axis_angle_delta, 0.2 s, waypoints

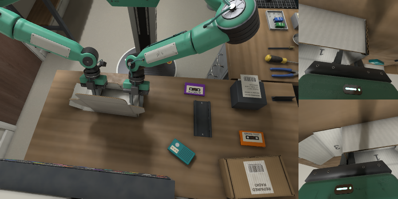R 566 -143 27, 51 -2 -86, 4 100 0, 2. L 594 56 36, 64 -2 -77, 3 100 0, 33. Base. Camera 857 179 752, -38 -9 -92, -10 99 -5

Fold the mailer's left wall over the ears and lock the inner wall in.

right position: 0.0 0.0 0.0; rotation: 0.48 -0.09 0.87 0.4; gripper: 0.0
left position: 0.1 0.2 -0.2; rotation: 0.08 -1.00 0.00 2.4; gripper: 1.6
base: 0.0 0.0 0.0
